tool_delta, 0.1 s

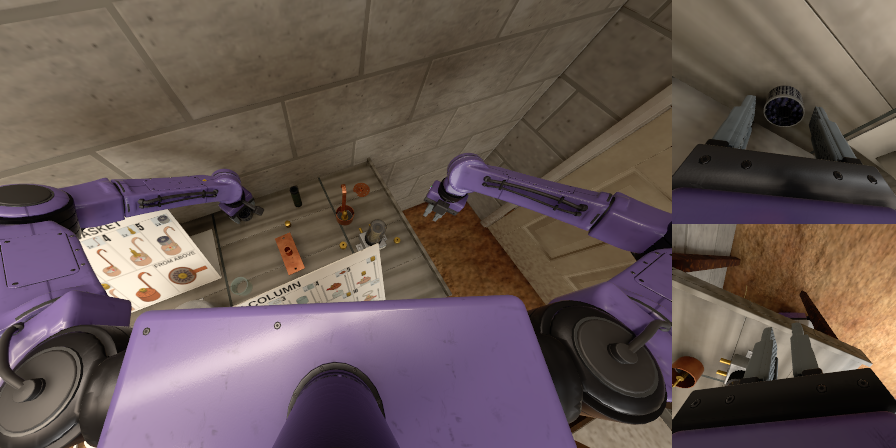R 304 633 323, 0 100 0, 85 0 -53, 21. L -334 724 375, -15 98 12, -60 0 -80, 66. Base. Head -2 66. Camera 756, 0 91 41, 100 0 0

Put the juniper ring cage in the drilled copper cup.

R500500500 L500501503500500500500 B500500500
